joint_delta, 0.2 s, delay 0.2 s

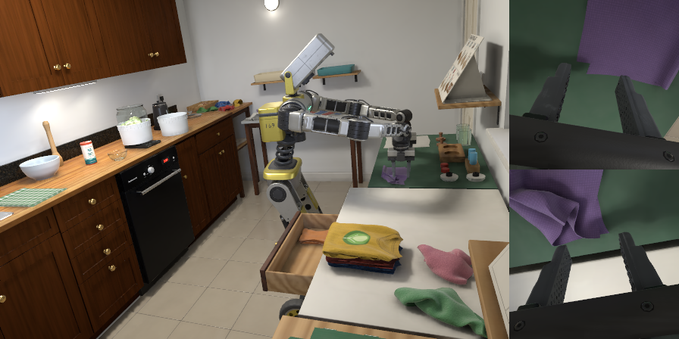R joints 80 18 -98 72 85 -77 -29, 506 -80 850, -2 0 -100, 99 -11 -2, 49. L joints 70 23 -77 67 72 -88 -53, 541 139 860, 0 0 -100, -99 10 1, 46. Torso joints 425. Base. Camera 364 -1817 1501, -28 91 -31, 96 25 -14

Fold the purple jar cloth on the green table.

R471488500461499514474500 L473481493459482536483506 B500500500
